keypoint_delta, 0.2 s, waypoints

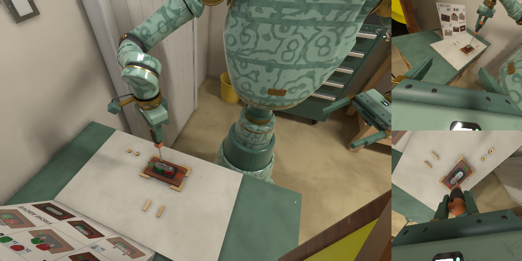R -124 459 396, -1 100 0, -58 -1 82, 33. L 388 403 368, -90 39 -20, -24 -5 97, 110. Base. Camera 709, -1 75 66, 100 1 0

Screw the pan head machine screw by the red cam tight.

R505500499508499522492500476 L500500500
